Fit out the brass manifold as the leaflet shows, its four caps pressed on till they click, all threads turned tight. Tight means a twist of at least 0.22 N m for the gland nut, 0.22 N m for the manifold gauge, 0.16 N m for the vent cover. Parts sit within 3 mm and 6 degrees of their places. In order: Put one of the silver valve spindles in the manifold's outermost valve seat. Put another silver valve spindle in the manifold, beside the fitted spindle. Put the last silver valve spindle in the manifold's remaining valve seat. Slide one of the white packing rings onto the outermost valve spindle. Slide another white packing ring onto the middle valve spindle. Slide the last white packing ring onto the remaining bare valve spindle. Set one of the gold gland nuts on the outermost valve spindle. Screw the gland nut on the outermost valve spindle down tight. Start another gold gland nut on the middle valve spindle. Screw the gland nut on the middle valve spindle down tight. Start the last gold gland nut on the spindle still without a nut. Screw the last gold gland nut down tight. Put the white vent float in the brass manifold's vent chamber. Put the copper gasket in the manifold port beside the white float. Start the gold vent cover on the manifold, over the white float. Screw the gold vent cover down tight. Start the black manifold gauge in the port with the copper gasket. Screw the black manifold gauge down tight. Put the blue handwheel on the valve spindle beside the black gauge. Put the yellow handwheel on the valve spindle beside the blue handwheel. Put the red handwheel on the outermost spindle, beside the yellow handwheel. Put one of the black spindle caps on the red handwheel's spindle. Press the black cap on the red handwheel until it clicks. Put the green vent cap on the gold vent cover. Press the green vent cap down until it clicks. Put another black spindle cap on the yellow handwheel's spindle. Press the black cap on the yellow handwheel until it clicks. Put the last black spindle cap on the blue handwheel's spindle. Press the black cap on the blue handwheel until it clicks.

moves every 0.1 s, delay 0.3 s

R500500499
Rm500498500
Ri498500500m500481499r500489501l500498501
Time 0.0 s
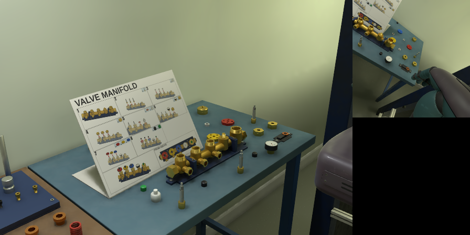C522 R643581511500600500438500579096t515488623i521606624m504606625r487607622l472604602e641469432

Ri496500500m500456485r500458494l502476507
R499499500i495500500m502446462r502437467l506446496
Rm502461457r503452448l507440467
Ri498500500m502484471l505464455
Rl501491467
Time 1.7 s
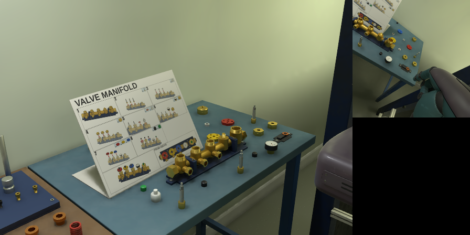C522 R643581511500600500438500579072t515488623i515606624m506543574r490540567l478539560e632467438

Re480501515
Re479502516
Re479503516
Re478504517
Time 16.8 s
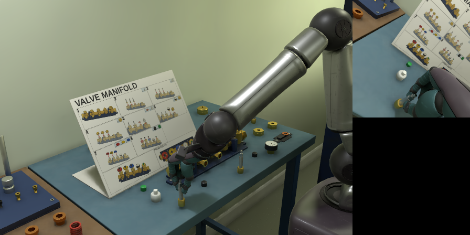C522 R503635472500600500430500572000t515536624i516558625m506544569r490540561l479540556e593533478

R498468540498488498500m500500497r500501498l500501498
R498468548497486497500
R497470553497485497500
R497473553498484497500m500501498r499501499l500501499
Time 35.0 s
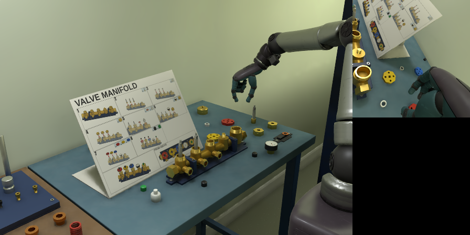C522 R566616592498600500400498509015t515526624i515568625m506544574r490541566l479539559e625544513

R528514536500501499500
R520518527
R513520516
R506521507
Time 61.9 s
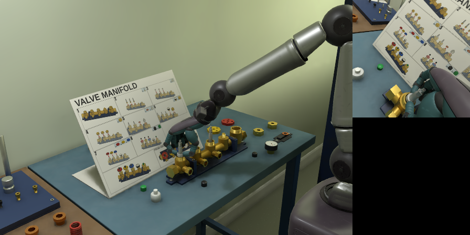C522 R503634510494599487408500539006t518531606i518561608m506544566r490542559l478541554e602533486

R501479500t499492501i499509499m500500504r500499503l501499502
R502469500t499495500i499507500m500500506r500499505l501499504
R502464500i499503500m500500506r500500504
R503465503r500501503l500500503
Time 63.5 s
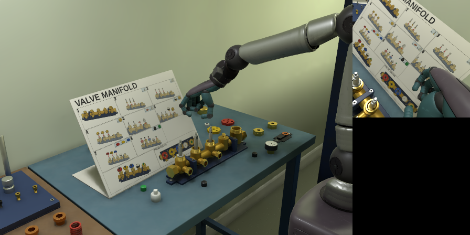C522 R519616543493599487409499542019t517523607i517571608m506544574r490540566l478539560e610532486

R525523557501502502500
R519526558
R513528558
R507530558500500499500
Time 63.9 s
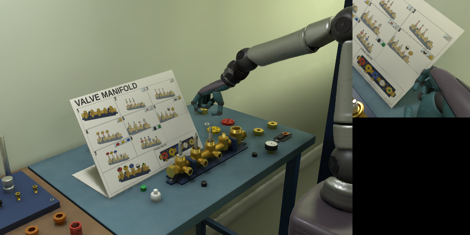C522 R528621561490599488410497544019t517523607i517571608m506544574r490540566l478539560e612535495

R503531558500500498500
R500531557
R499530556501499498500
R500526550
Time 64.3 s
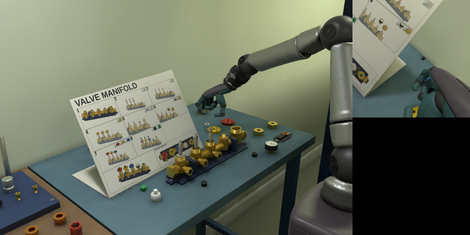C522 R532633584491599487411497545019t517523607i517571608m506544574r490540566l478539560e611546517

R500523544500499498500
R500517534
R499513526
R500507515
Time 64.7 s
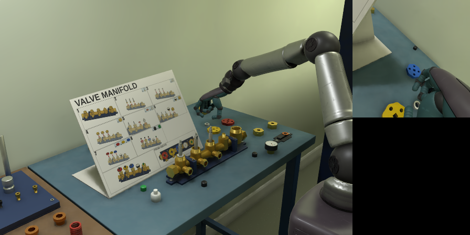C522 R532642601493599487410499544019t517523607i517571608m506544574r490540566l478539560e608556529

hold
hold
hold
hold
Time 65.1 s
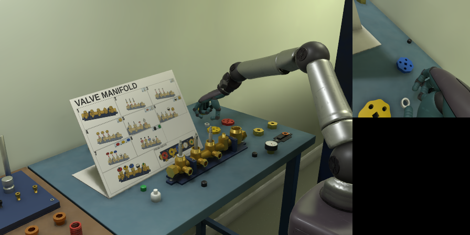C522 R532646610494599487410500543019t517523607i517571608m506544574r490540566l478539560e605565537

hold
R500499498
R499499498
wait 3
R501500499
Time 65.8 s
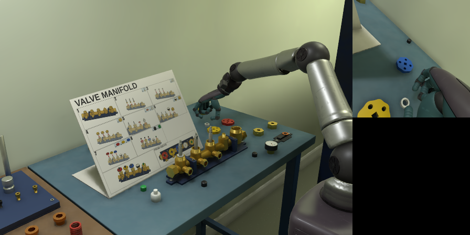C522 R532646610494599487410500543019t517523607i517571608m506544574r490540566l478539560e605565536

R501502498
R501504498
R501506498
R502506498
R502506498
R501506498
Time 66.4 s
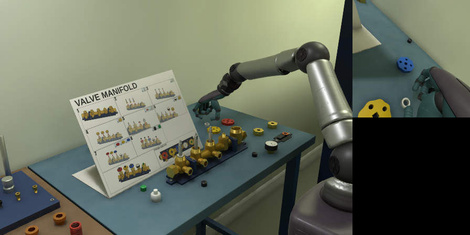C522 R532647609494599487410500543019t517523607i517571608m506544574r490540566l478539560e605565537

R501506499
R501506499
R501506499
R500506499
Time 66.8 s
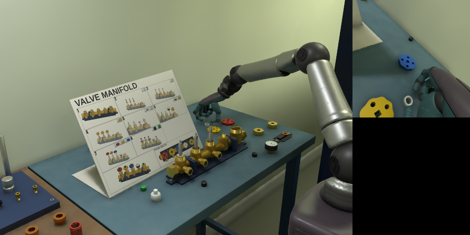C522 R532650609494599487410500543019t517523607i517571608m506544574r490540566l478539560e605566537

R500506499
R500505499
R500504499
hold
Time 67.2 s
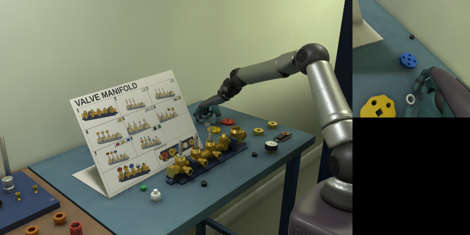C522 R532652609494599487410500544019t517523607i517571608m506544574r490540566l478539560e605567538

R500499499
hold
hold
R501499499
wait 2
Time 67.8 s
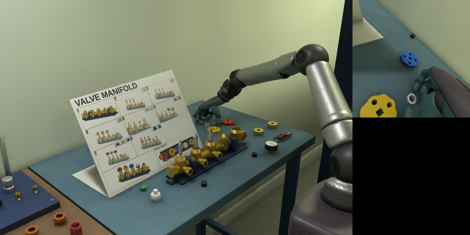C522 R532653609494599487410500543018t517523607i517570608m506544574r490540566l478539560e605567538

Rt500501500i500498500
Rt501505500i501495500
Ri501495500
Ri500495500
Ri500495500
Rt500501500i501495500
Rt500502500i501495500
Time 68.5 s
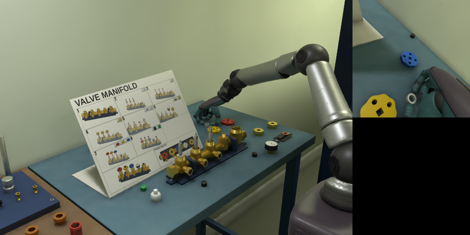C522 R532653609494599487410500543012t518528607i518566608m506544574r490540566l478539560e605567538

Rt500504500i501495500
Rt500501499i500498499
Rt500503498i500497497m500500498r500500498l501501498
Rt501506497i501495496m500500497r500500497
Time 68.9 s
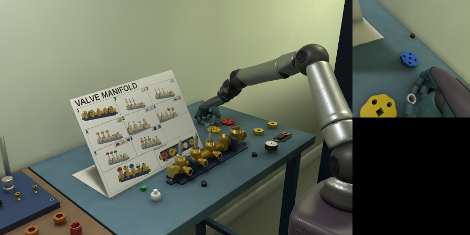C522 R532653609494599487410500543008t518529607i518561609m506544574r490540566l478539560e605567538

R500495499m500500497r500500497l501501497
R500488499t500506497i501492497m500500497r500500497
R500479496m500500497r500500497l500500498
R501473492m500500497r500500497l500500498
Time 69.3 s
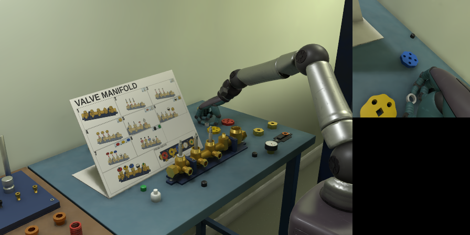C522 R532653609494599487410500543006t518531606i518561608m506544571r490540564l479540558e605567538

R500468481
R500467470m500500497r500501497l500501498
R499466457500500501500
R498468448500501501500m500500497r500501498l500501498
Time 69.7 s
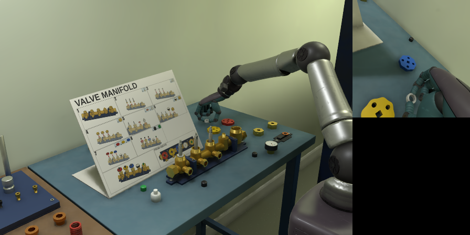C522 R532648608494599487410500543006t518531607i518561608m506544568r490540561l479540555e605564536

R497469442500501501500
R497470440500501501500m500501498r499501498l500501498
R497471439
R496473438
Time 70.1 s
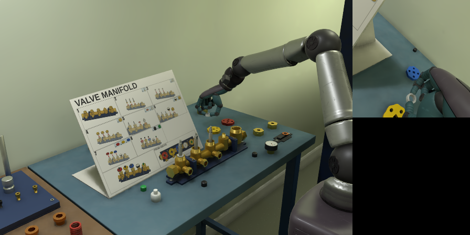C522 R532636595493599487410499544006t518531607i518561608m506544565r490541558l478541553e608552525

R492475437
R488476438
R484478438
R483480438499499499500
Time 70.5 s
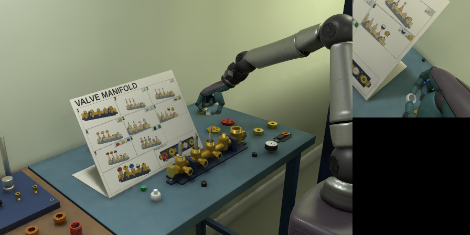C522 R530625572492599488411498545006t518531607i518561608m506545563r490542556l478542551e611538503

R482482438
R481483439500499499500
R482487441500499499500
R484491446
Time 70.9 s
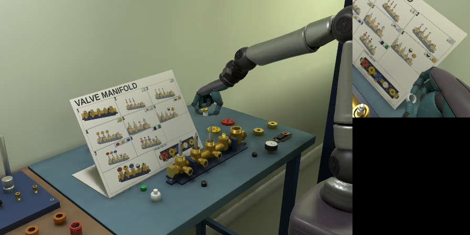C522 R524618550492599488410498544006t518531607i518561608m506545563r490542556l478542551e611533487

R487497454
R489503464
R493510475
R497515486499499499500
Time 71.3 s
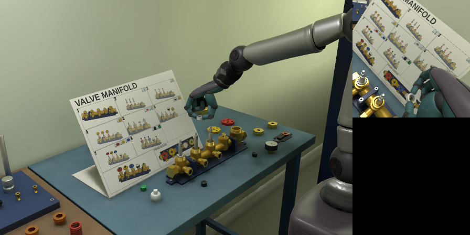C522 R518614532493599488410499544006t518531607i518561608m506545563r490542556l478542551e612531477

R499514494
hold
hold
hold
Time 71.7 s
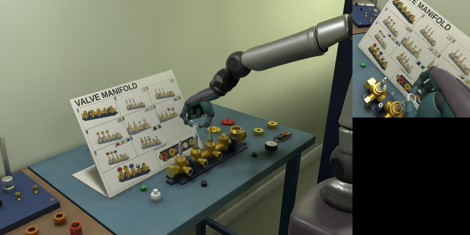C522 R515617522494599487410500543006t518531607i518561608m506545563r490542556l478542551e612531475

hold
hold
hold
R502500501
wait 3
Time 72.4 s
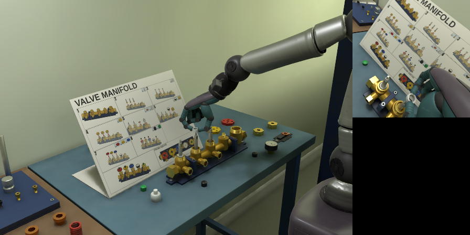C522 R515619521495599487410501543006t518531607i518561608m506545563r490542556l478542551e611531476

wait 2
R502500500
R503501501
R503503501t500504498r500501500
R502505500
R501506500
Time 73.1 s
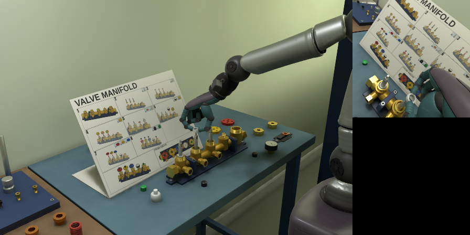C522 R515619522495599487410501543006t518531607i518561608m506545563r490542556l478542551e611531476

R501507500
R501507500
R501506500
R501506499
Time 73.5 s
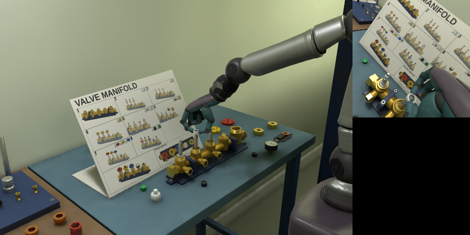C522 R516621522495599487410501543006t518531607i518561608m506545563r490542556l478542551e611531477

R501506499
R501506499501500501500
R501506500
R501506500
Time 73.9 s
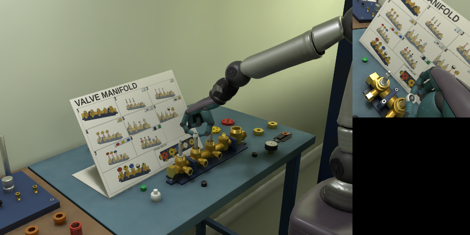C522 R516624522495599487410501543006t518531607i518561608m506545563r490543556l478542551e611531478

R501506500
R501506500
R501507500
R502507500
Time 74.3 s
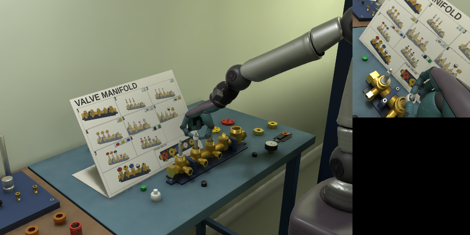C522 R515626522494599488410500543006t518531607i518561608m506545563r490543556l478542551e610531479

R501506500
R501506500
R501506500
R501506500
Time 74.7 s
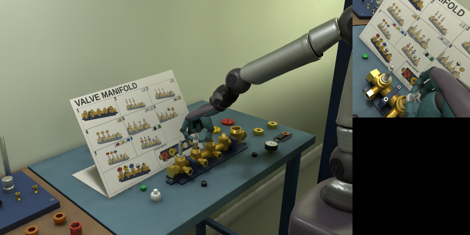C522 R516628522494599488410500543006t518531607i518561608m506545563r490543556l478542551e610531481

R501506500
R501506500
R502506500
R502506499
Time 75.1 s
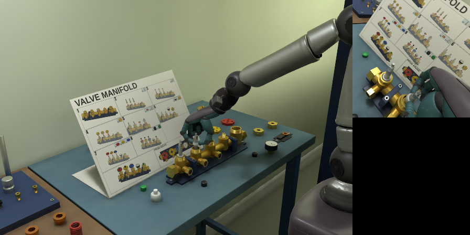C522 R515630522494599488410500543006t518531607i518561608m506545563r490543556l478542551e609532482

R502505499
R501503500
hold
hold
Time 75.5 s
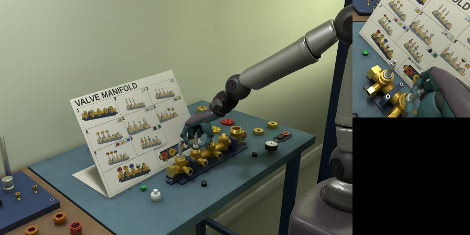C522 R516633522494599488410500543006t518531607i518561608m506545563r490543556l478542551e609532483

hold
hold
hold
R501500499
hold
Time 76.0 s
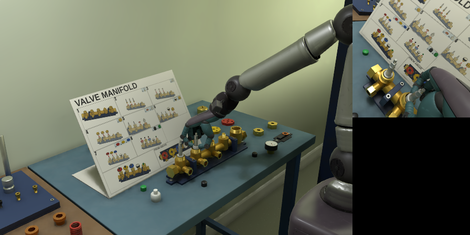C522 R515634522494599488410500543006t518531607i518561608m506545563r490543556l478542551e608532484

hold
R501500500
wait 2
R501499500t500502499i501496498
R501498500t499500500i500499500
R501497500t500498500i500502500
R501494500t500495501i499504500
R501487500t500491500i499510499m500499503r500499502l500499501
R501479500t499492500m500500506r500497503l501498505
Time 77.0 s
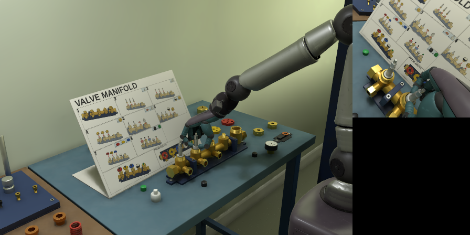C522 R515633522494599488410500543008t518530607i518562609m506545563r490543556l478542551e608532484

R501470499t499497499i499505499m500500506r500499506l500499503
R501465500i500501500m500500506r500499504l501498503
R503466502t500502499m500499505l501498503
R505471505r500500502
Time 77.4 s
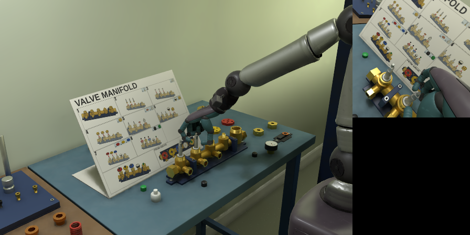C522 R515627522494599488410500543021t517521607i517571608m506544568r490540560l478540555e610531480

R511478512499500499500m500500502r500500502
R517483521r500500502l500500502
R526491532499499499500r500500502
R531497540499498499500r500500502
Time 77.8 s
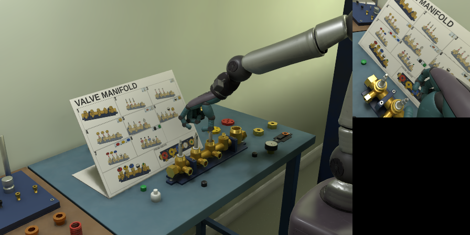C522 R517617523494599488410500543019t517523606i517571608m506543573r490540563l479538557e612531474

R535505547l500501501
R536511550499499499500
R537516552499499499500
R537519551
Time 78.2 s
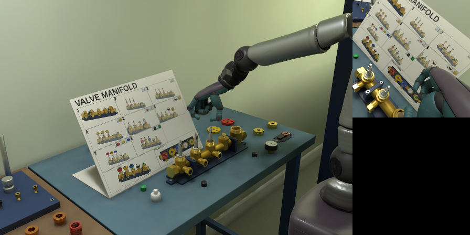C522 R525615534495599487409501542019t517524606i517571608m506544574r490540565l479538559e613531475

R536520551500498499500e507509540
R536522550e509511542
R535524550500499500500e510513543
R534527549
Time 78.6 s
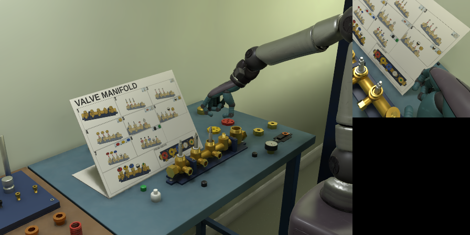C522 R539621554497599485409503540019t517524606i517571608m506544574r490540566l478539560e613533488

R532530546
R530534541501501501500
R525535533501502501500
R520534525502503502500
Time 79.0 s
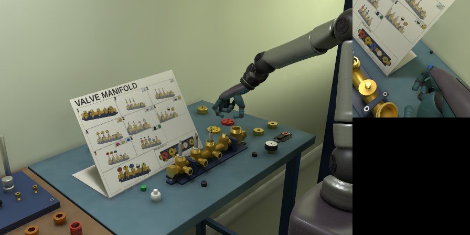C522 R549629570497599485408503539019t517524606i517571608m506544574r490540566l478539560e616536500

R514529518502503501500
R510523512502503501500
R506514507
hold
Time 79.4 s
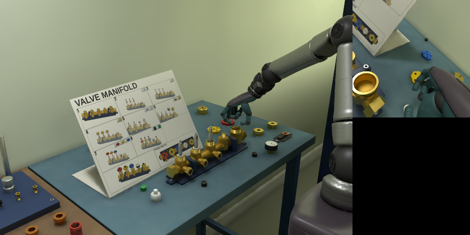C522 R558643582495599486409501542019t517524606i517571608m506544574r490540566l478539560e620544514

hold
hold
hold
hold
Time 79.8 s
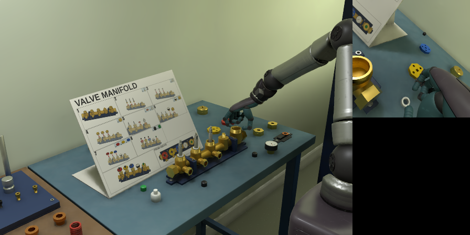C522 R559646584494599487410500543019t517524606i517571608m506544574r490540566l478539560e621546517

R499499498
hold
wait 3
R501501499
R501503499
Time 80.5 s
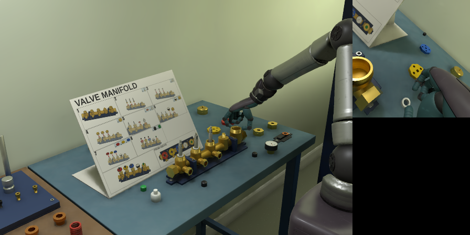C522 R559646584494599487410500543019t517524606i517571608m506544574r490540566l478539560e621545516

R501505499
R501506499
R501507499
R500507499
R500506499
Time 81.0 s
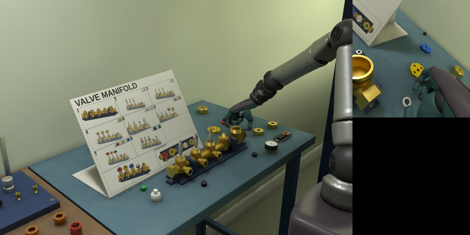C522 R559648584494599488410500544019t517524606i517571608m506544574r490540566l478539560e621546517

R500506499
R501506499
R501507499
R501507499
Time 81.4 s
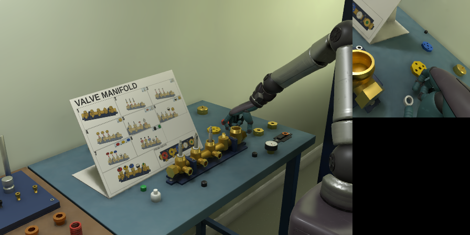C522 R559650584494599487410500543019t517524606i517571608m506544574r490540566l478539560e622547519

R500506499
R500504499
R500502499
hold
